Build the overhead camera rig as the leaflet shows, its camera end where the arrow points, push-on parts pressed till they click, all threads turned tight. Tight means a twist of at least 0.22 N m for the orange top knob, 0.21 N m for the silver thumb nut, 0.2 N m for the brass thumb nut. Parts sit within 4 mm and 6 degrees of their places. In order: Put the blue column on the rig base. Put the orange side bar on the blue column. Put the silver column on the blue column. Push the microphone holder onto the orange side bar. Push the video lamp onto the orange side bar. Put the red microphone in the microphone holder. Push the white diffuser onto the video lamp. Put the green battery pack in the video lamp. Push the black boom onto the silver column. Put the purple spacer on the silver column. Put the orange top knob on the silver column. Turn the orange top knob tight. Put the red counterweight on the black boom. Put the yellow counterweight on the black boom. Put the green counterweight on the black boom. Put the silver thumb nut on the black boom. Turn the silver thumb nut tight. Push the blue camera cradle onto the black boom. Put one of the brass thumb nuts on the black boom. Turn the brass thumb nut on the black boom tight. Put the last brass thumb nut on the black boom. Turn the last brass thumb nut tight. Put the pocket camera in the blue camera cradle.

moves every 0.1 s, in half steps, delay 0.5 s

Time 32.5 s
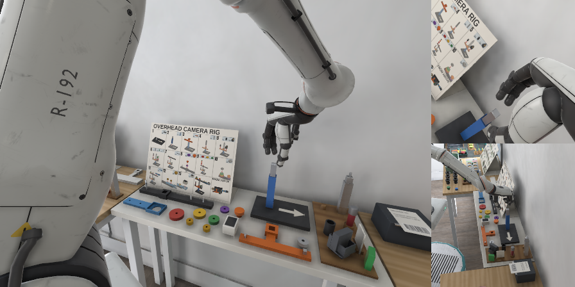C519 R548557402500599516483484597053t521529677i534604678m509603678r486557594l470556583e483461302

R495500474493466501500
R492502468494464499500
R492516458496464498500
R490538452496464498500
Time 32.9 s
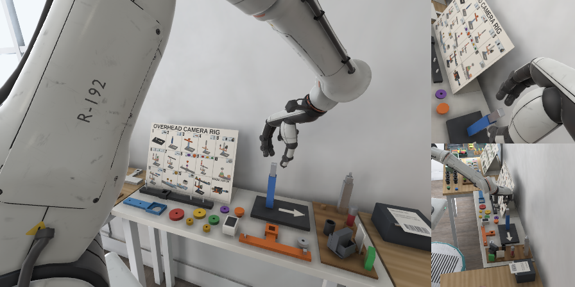C519 R548557399498599512461488591053t521529677i534604678m509603678r486557594l470556584e489464306

R489568457494466499500
R492592468496468498500
R496604478496470498500
R495602481496472498500
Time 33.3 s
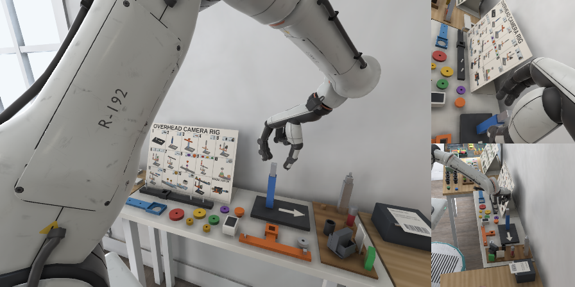C519 R547557393496600507436492576053t521529677i534604678m509603678r486557594l470556584e494467308

R494604482498472497500
R495600484498474497500
R496584485498480497500
R497562490500486497500
